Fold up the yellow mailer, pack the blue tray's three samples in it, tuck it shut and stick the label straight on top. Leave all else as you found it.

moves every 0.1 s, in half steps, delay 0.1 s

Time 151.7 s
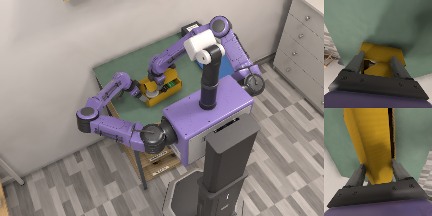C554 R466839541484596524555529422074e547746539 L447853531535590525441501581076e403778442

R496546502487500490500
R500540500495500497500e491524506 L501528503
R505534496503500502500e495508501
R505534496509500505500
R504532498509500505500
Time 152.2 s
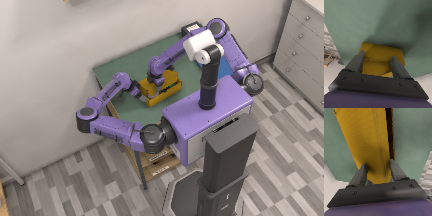C554 R466845540485597521555526421063e545750540 L447853531536590525442501581076e403778442

R504528498
R503522499502500501500
hold
hold
hold
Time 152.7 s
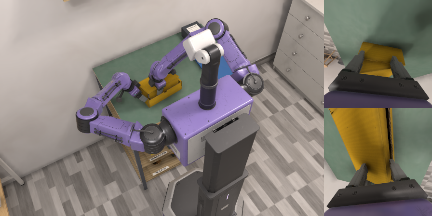C554 R467849539482595526554531422063e544749539 L447853531536590525442501581076e403778442

R504508500494500494506
R509506494487500490500
R519502481477500484500
R525500471470500480500
R524506468470500480500
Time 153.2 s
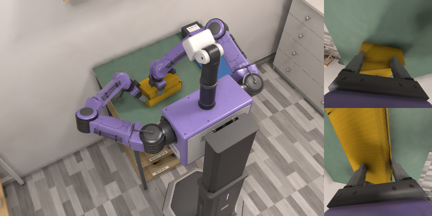C554 R469848536488598517556521420070e545750540 L447853531536590525442501581076e403778442

R518516474475500483500
R510528483
R504534493490500494500
R503536499e493526508
R501532503e496524507
